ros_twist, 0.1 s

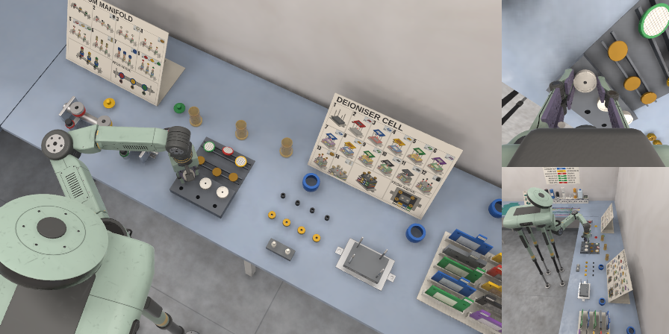R 575 -98 51, -1 0 -100, 56 -83 0, 38. Base. Camera -63 -516 1771, 38 12 -92, 25 -97 -2

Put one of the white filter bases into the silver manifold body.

twist: {linear: {x: 0.013, y: 0.034, z: 0.115}, angular: {x: 0.00, y: 0.00, z: 0.00}}
gripper: {position: 0.033}
cmd_vel: {linear: {x: 0.000, y: 0.000}, angular: {z: 0.00}}
